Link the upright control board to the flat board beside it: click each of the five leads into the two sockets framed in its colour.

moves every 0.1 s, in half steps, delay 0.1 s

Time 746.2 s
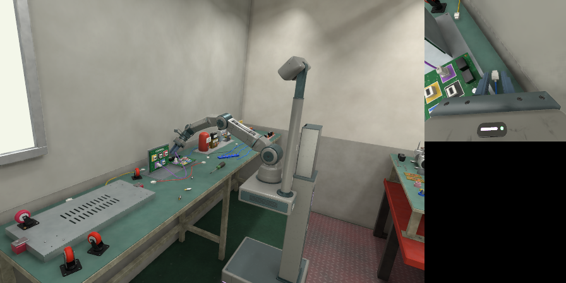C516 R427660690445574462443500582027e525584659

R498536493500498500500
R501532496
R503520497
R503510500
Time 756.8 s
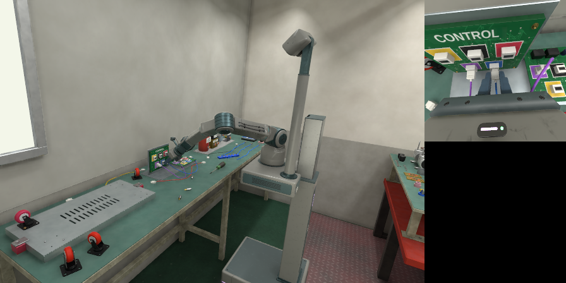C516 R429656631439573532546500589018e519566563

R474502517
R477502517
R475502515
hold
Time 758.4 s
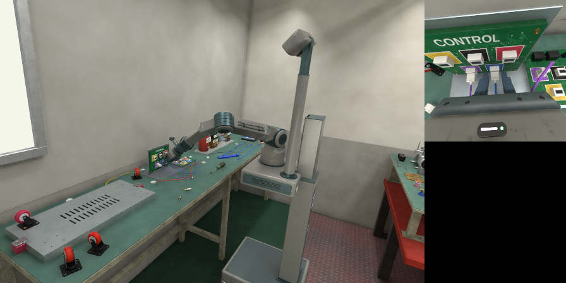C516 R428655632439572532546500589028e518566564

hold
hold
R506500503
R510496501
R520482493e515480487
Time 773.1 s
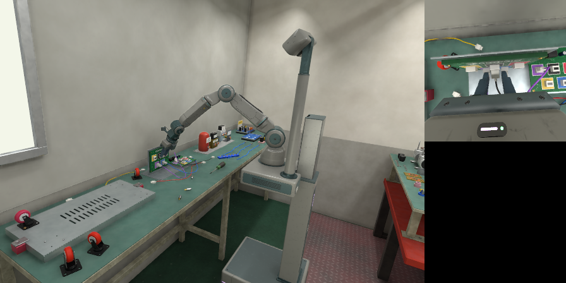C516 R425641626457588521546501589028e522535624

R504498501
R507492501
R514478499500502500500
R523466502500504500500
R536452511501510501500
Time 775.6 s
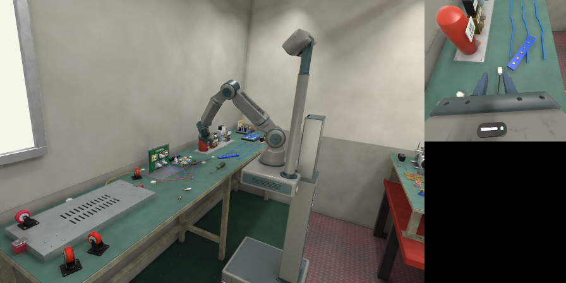C516 R500644701525572565593500464033e524534627

R525564529503514500500
R516546515
R510528504500502500500
R506512497
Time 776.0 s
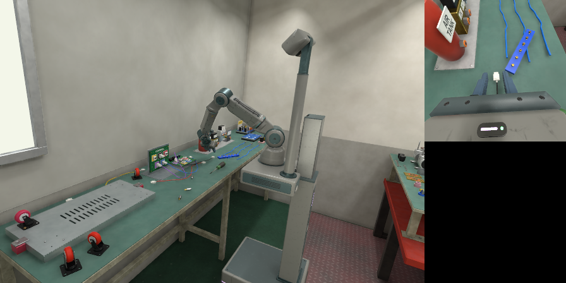C516 R504657707531571563590500456033e519543629

R505502491
hold
hold
hold
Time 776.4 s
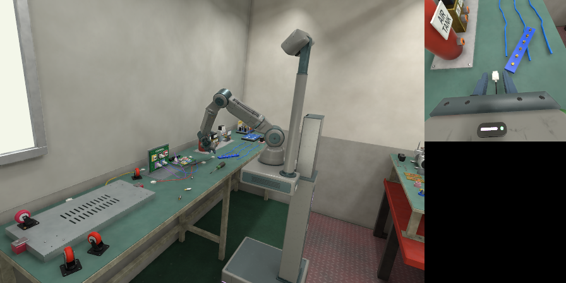C516 R505657706531571563590500456033e518543628

hold
hold
hold
R503504503
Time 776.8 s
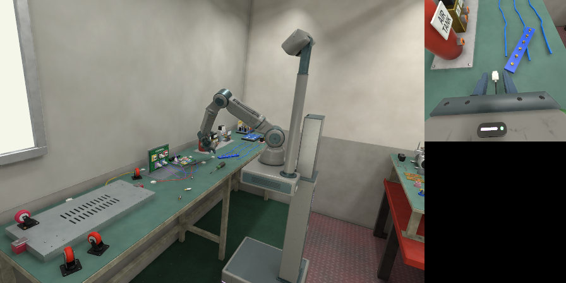C516 R505657707531571563590500456033e518543629

hold
hold
hold
hold
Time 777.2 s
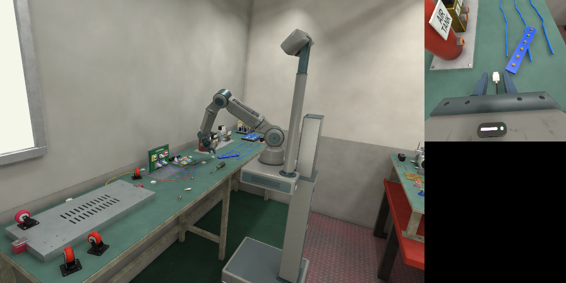C516 R505658707531571563590500456033e518543628

hold
hold
hold
hold
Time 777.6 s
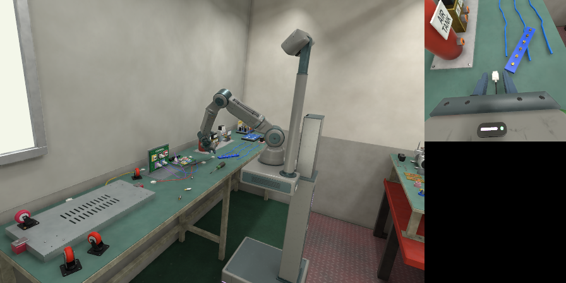C516 R505658707531571563590500456033e518543628

hold
hold
hold
hold
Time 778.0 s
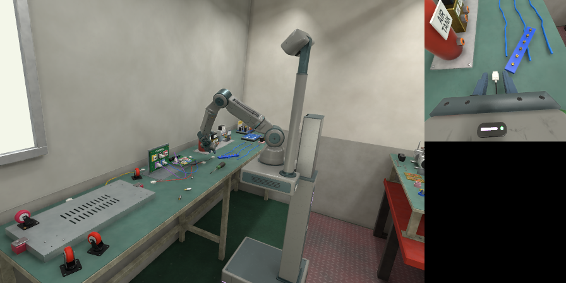C516 R505658707531571563590500456033e518543628

R501500499
R503500497
hold
hold
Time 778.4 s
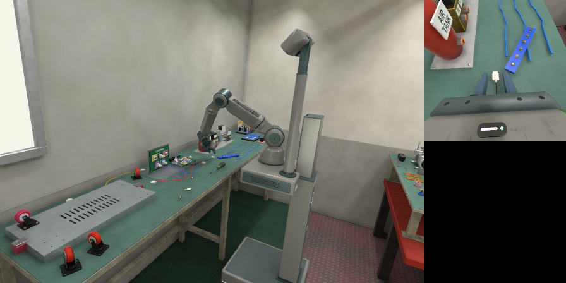C516 R505657707531571563590500456033e518543628

hold
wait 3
R503506500
R504512504
R506526508
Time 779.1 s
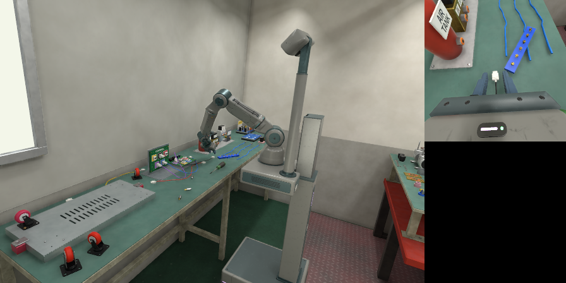C516 R505659707531571563590500456033e518544628

R506536511
R505540510500498500500
R503534506
R503522503
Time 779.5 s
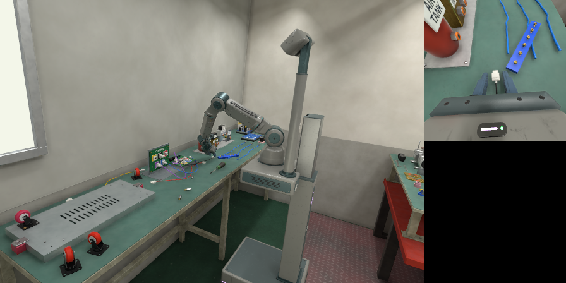C516 R506666709531571563590500456033e515550630

R503512500
R503506500
hold
hold
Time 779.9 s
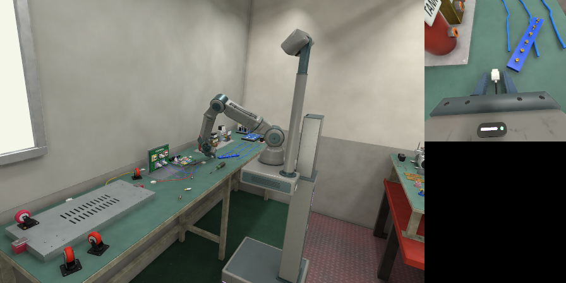C516 R506667709531571563590500457033e514551630

R503500500500500500467
hold
hold
hold
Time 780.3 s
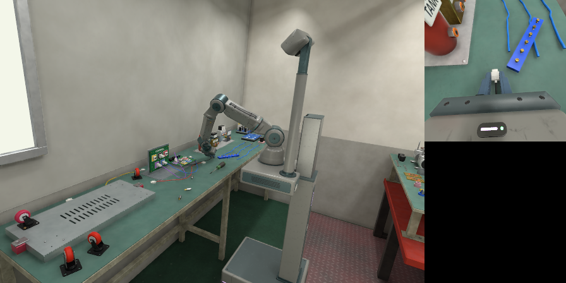C516 R506667709531571563590500457018e514551630

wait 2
R501498499
R501490499
R503474497500498500500
R503460497500496497500
R497442494498486493500
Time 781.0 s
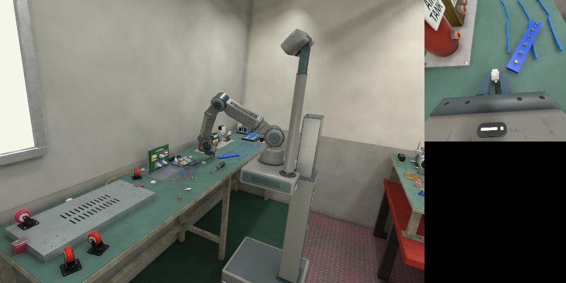C516 R505662709530571564591499458018e516547629

R491434492494476486500e527454492
R485430487491464481500
R481434482489456474500
R475438480490448469500
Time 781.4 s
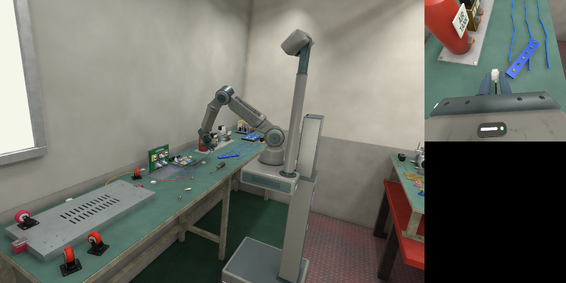C516 R502648706524571567597485481018e523535626

R475444480489444468500
R475448480490442466500
R475454480491442465500
R472460480493442466500
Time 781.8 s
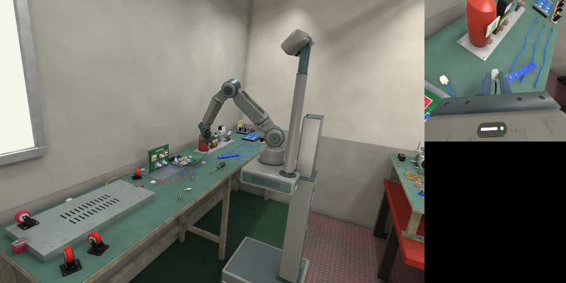C516 R496637702513570570590462522018e532525624

R474464479493442466500
R474468479496442466500
R475472480498442466500
R472478480498442466500
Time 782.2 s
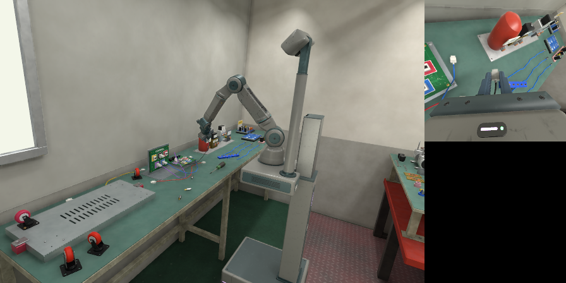C516 R490630697500570571561444556018e538519623

R474482481500444465500
R475486480501444466500
R474490479504442466500
R474494479504442466500
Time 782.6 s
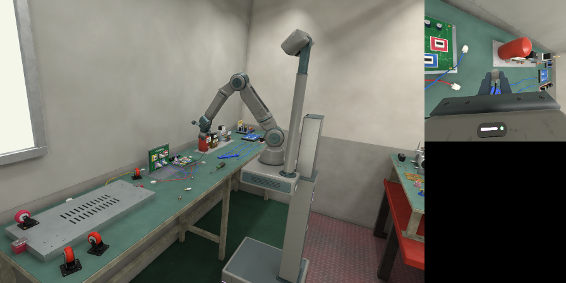C516 R484626693489570570519432571018e542516623

R474498479506442467500
R474498481508442467500
R472500480508442467500
R474502479510442466500
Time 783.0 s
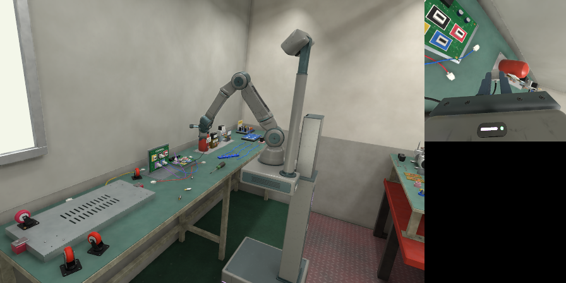C516 R478626688477571567472429565018e543515622

R474502479511442467500
R475502480513442468500
R474500481514442470500
R474502481516442471500
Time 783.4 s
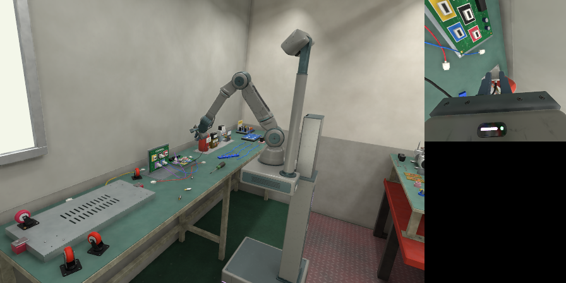C516 R472626684466571562434435538018e544515622

R474502481517442472500
R474502481518442471500
R474502481518442471500
R474502481520442472500
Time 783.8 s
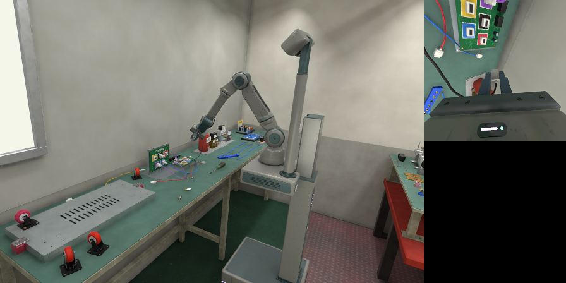C516 R466626679456571555414449497018e544515622

R474502481523442475500
R472502483523444475500
R474504484524444476500
R474506484524442476500
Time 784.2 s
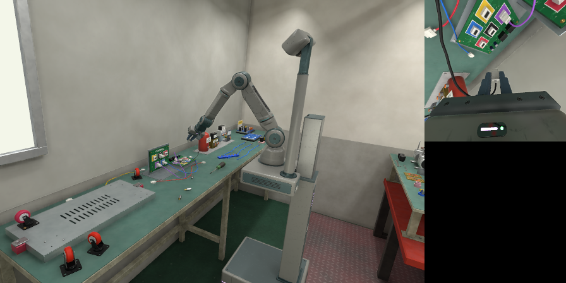C516 R460626674447571547417469454018e543515623

R475510486525442479500
R474516487523444481500
R474528490523448483500
R476548497521458486500
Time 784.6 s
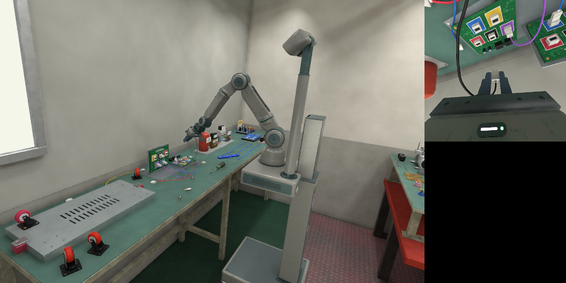C516 R454629670440571537439491421018e542518630

R480564498515468489500
R482580499508482494500
R485584502504492498500
R487578505503496500500
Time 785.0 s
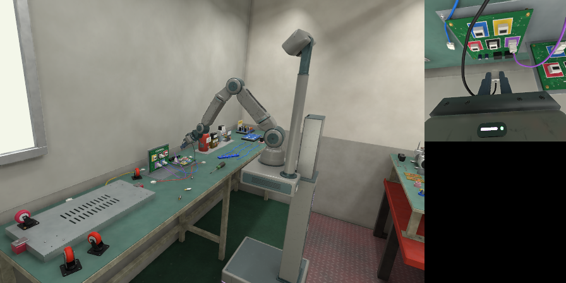C516 R450644671439571533452500412018e533527637

R490562505
R494542500
R500524494
R502510491
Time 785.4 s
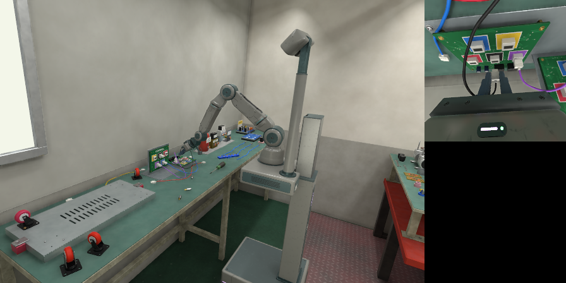C516 R448654672438571533453500412018e528534639

R504502496
R503502503
hold
hold
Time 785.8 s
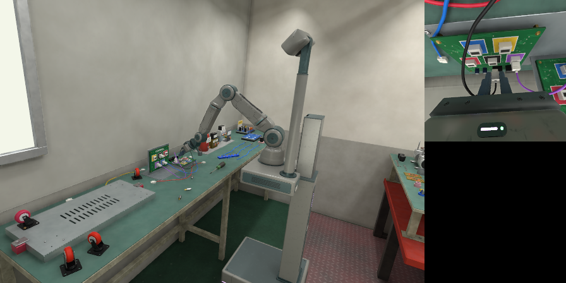C516 R448654671438571533453501412018e528535639

hold
hold
R504500504
hold
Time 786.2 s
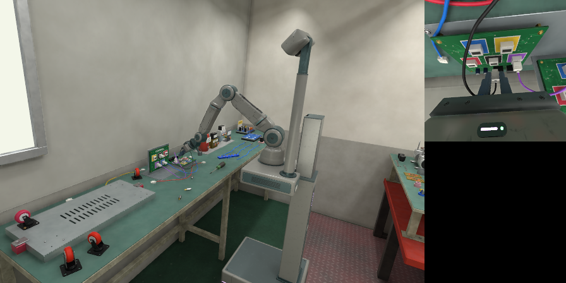C516 R448655672438571533453500412018e528535640

hold
hold
hold
hold
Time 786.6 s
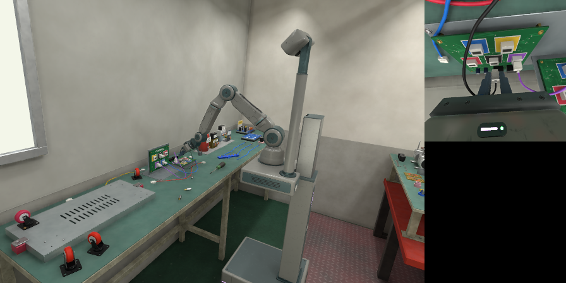C516 R448654672438571533453500412018e528535639

hold
hold
hold
hold
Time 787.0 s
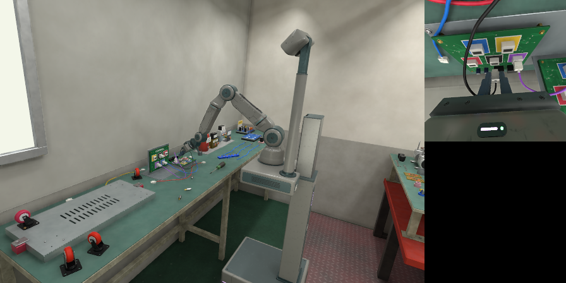C516 R448654672438571533453500412018e528535639

hold
hold
R501500499
R501500496
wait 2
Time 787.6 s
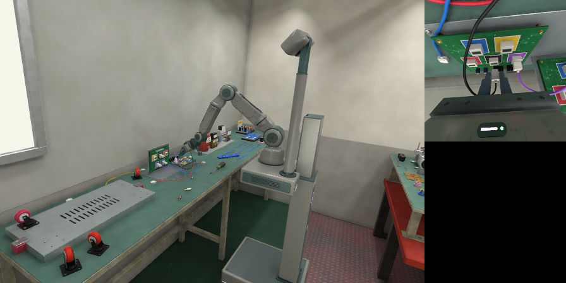C516 R448654671438571533453500412018e528535639

hold
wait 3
R504502501
R506504500
R507508501
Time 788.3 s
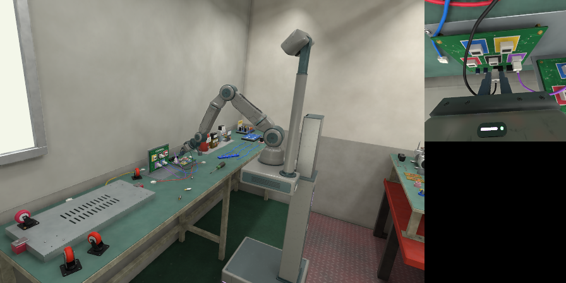C516 R448655671438571533453500412018e528535639

R507512501500500497500
R507516501
R504516498
R504518498
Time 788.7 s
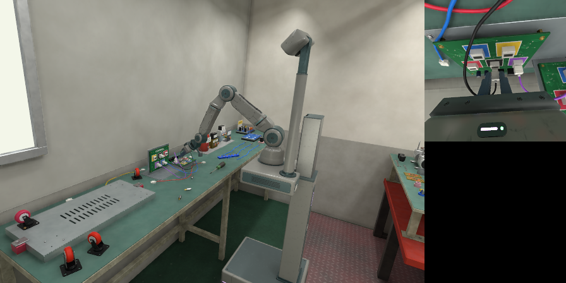C516 R449657672439572533453501412018e526536639

R503520500
R503526500
R503532500
R503530500
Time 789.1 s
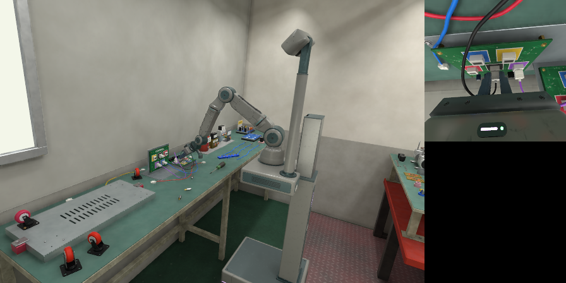C516 R449660671438570534452501412018e525539641

R503532500
hold
R504530501
R504522501
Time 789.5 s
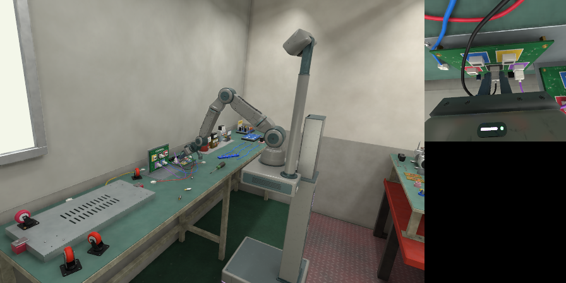C516 R449660671437569535452501412018e525540643

R504514501
R503506500495498493500
R503500500
R503498500
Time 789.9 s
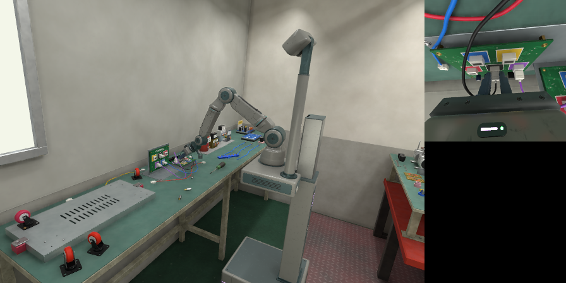C516 R449660672439572533453501412018e526539643

hold
R504498498
hold
R504498498501500501510
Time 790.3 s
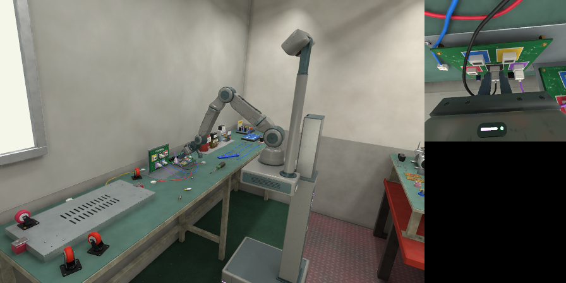C516 R449660672439572532453500412018e526538641

hold
hold
hold
R501500499
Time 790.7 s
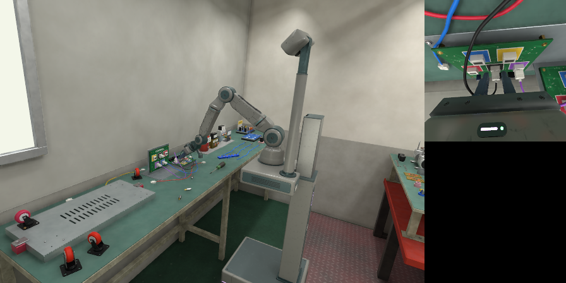C516 R449659672439572533453501412028e526538641

hold
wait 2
R506498500
R507496498
R514486494
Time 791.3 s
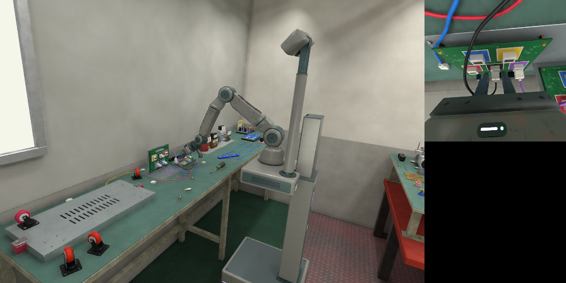C516 R449659671439572533453501412028e526537640

R521476489
R528458485
R532442483
R533424484501498499500
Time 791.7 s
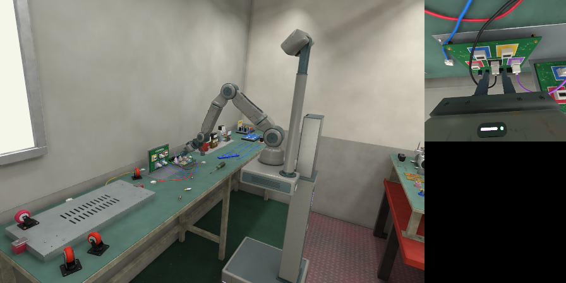C516 R454651669439572533453501412028e532529637

R531414487506496497500
R524410495511490494500
R513412504518484489505
R504420517525476485500
